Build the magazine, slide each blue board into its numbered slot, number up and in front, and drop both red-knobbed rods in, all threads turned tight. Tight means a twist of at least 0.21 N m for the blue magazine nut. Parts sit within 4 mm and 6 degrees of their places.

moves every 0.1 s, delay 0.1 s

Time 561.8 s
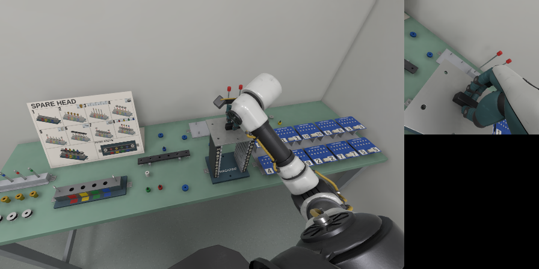C546 R531612371502600501478500598011t516531624i524557625m506558625r490543556l478542551e573615298 E472545

R499498500
hold
hold
hold
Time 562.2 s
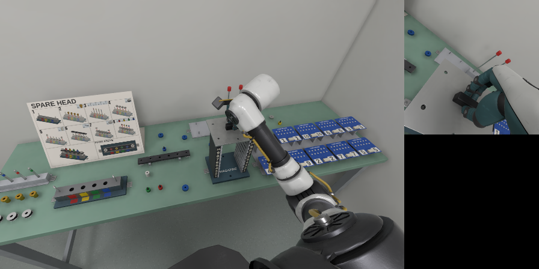C546 R531612371504600501479500598011t515531624i524557625m506558625r490543556l478542551e573615299 E472545

R499498499
R499500499501500501500
R499501499
R499501499
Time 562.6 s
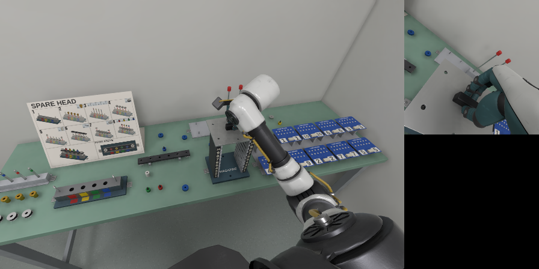C546 R531613371503600502479499598011t515531624i524557625m506558625r490543556l478542551e574615297 E472545

R499501499
R499503499
R499505498
R499506498
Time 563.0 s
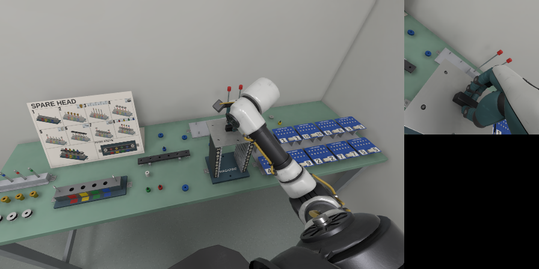C546 R531615371503600502479499598011t515531624i524557625m506558625r490543556l478542551e575615296 E472545

R498505499
R498504499
R498502499
hold
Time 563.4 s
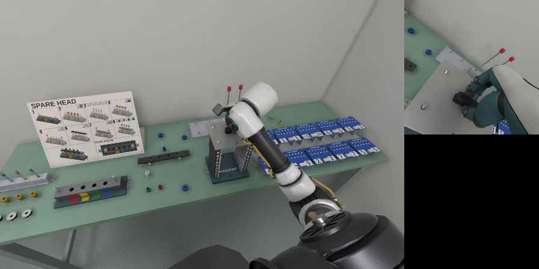C546 R531618371502600502479499598011t515531624i524557625m506558625r490543556l478542551e574617295 E472545

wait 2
R499500499t501508498i499496499m500497499
Rt500501500i500499500m500499500
Rt500498500i500502500m500502500
Rt500496500i500504500m500504500
Rt500491500i501512500m500512500r500499502l500499502
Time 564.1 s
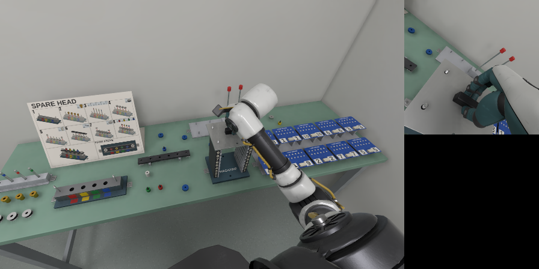C545 R531618372503600502479499598015t515529624i524558626m506559625r490543556l478542551e574617295 E472545

Rt500486500i500518500m500517500r500498504
R499498499t500491500i500514500m500513500r500499503l501498505
Rt500496500i499507500r500499506l500499503
hold
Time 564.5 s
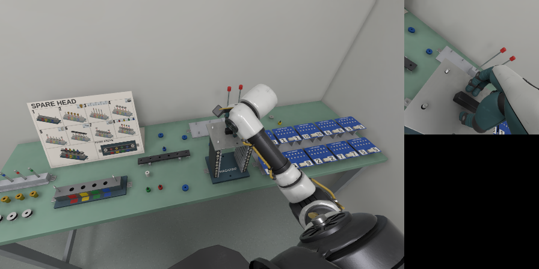C546 R531618371503600502479499598043t515518624i524575626m506575625r490541559l478540555e575617295 E472545

Rr500500504l500500502
R499496500r500500502
R499491500r500500502
R499483499l501500502
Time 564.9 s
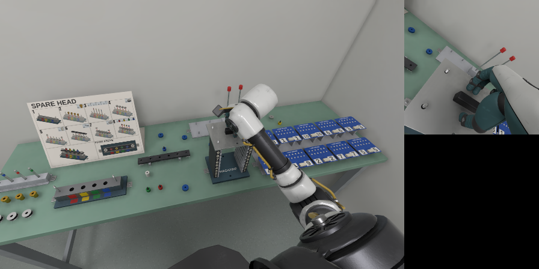C545 R531618372503600502479499598043t515518624i524576626m506576625r490541564l478540557e575616295 E472545

R498476499r500500502
R496474499
R492478501500499500500l500500501
R483486502500497500500
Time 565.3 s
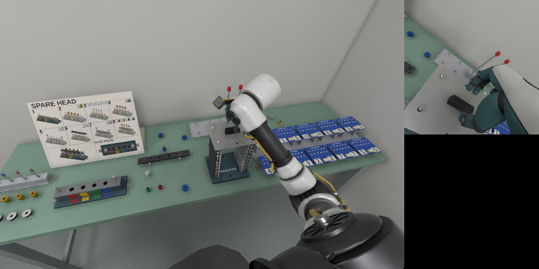C545 R531609372503600502479499598043t515518624i524576626m506576625r490541566l479540559e572614301 E472545

R471494505500496500500
R459501505500495500500
R450508504499495500500
R447514503500495500500
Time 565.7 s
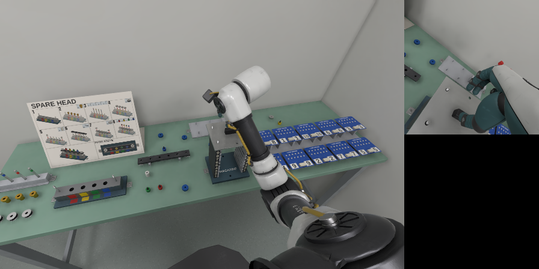C546 R519608373502600502473499596043t515518624i524576626m506576625r490541566l478540559e544620303 E472545

R448519502500496499500
R453521500500496499500
R459521499500496500500
R468518499501497501500
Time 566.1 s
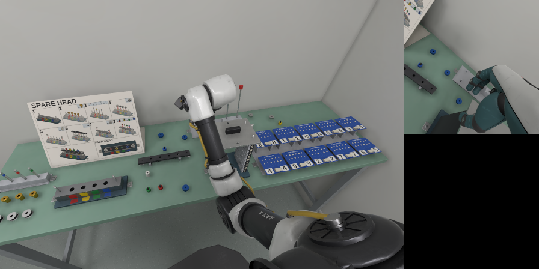C546 R499616374502600501467500595043t515518624i524576626m506576625r490541566l478540559e521622296 E472545

R479512499501498500500
R487507498
R494502499500499500500
hold
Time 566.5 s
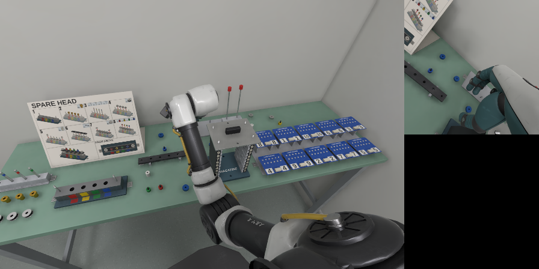C545 R491621374502600502465499594043t515518624i524576626m506576625r490541566l478540559e515622292 E472545

hold
hold
R500498498
hold
R500498498
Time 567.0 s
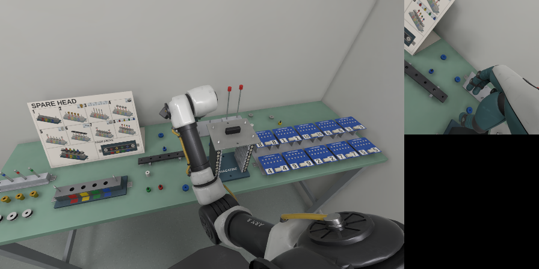C545 R491621374502600501465499593043t515518624i524576626m506576625r490541566l478540559e516622292 E472545

R501498498
hold
hold
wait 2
B505500502
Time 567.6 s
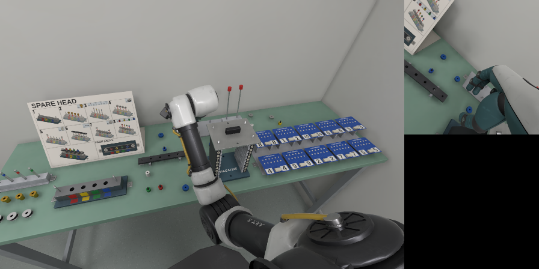C545 R492621374502600501465499594043t515518624i524576626m506576625r490541566l478540559e516622292 E472545

B514500505
B525499509
B533499513
B540500516
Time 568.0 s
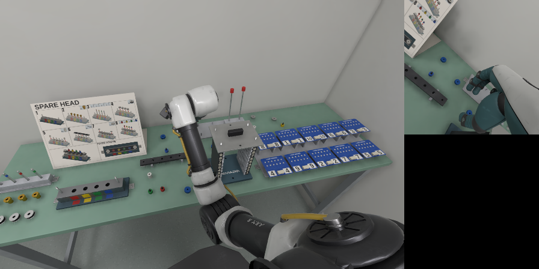C545 R491621375502600502465499593043t515518624i524576626m506576625r490541566l478540559e514622297 E472545

B542500516
B542500516
B537500514
B530500512
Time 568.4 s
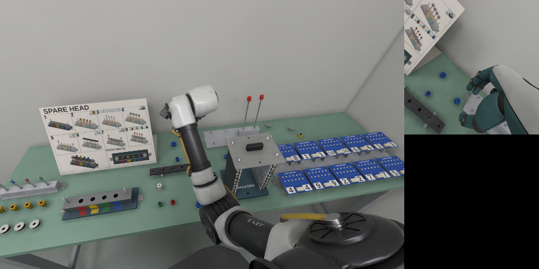C546 R492622374502600501465500593043t515518624i524576626m506576625r490541566l478540559e515622293 E472545

B520500508
B509500504
hold
hold
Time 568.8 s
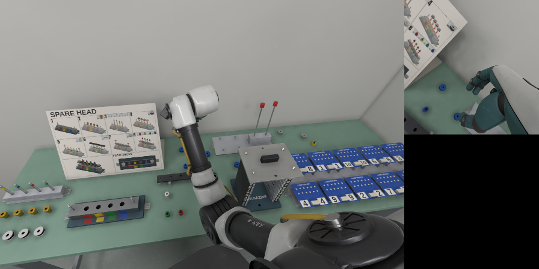C546 R493621373502600501465500594043t515518624i524576626m506576625r490541566l478540559e517623290 E472545

hold
R498500502
hold
hold
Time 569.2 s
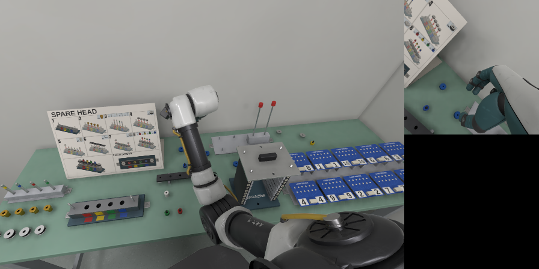C545 R492621375502600501465499593043t515518624i524576626m506576625r490541566l478540559e516622293 E472545

hold
hold
R498502500
R496508503500499500500
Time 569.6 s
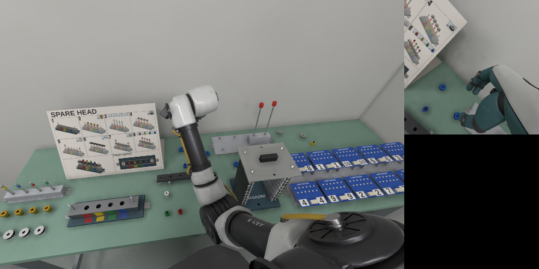C546 R492621374502600501465499594043t515518624i524576626m506576625r490541566l478540559e516622292 E472545

R493518508500498500500
R490526513500497500500
R486535518500495500500
R484539521500492501500
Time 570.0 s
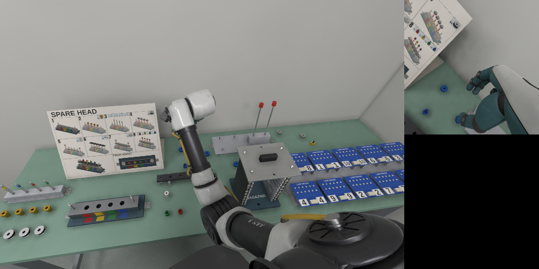C545 R489630379502600501462500592043t515518624i524576626m506576625r490541566l478540559e517623292 E472545

R484541522500490501500
R485542522500488501500
R485543521500488501500
R486543519501489501500
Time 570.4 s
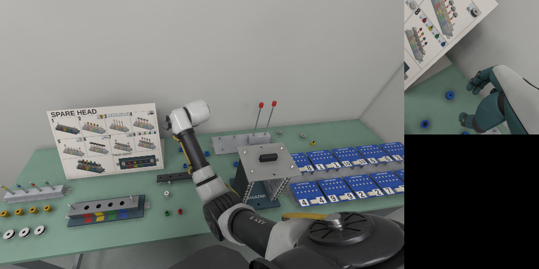C546 R483647388501600500449501586043t515518624i524576626m506576625r490541566l478540559e519621296 E472545

R488540516501491501500
R490534512501494501500
R493524508501496501500
R495514504
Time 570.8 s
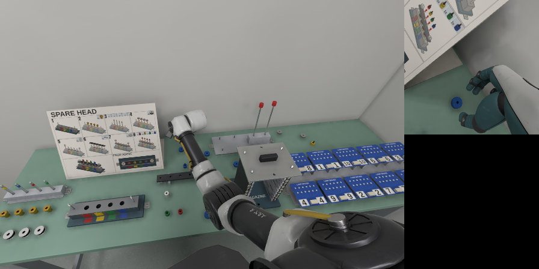C546 R478663394500600500440500580043t515518624i524576626m506576625r490541566l478540559e518617300 E472545

R498505501501499500500
hold
hold
hold
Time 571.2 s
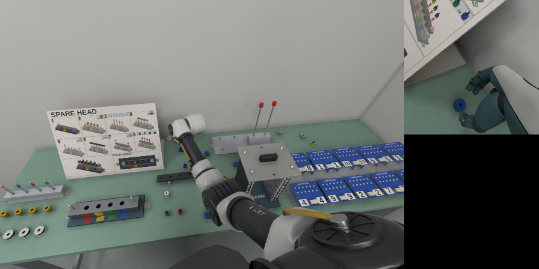C546 R477666395500600500438500579043t515518624i524576626m506576625r490541566l478540559e518617301 E472545

hold
hold
R499498500
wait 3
R499503499
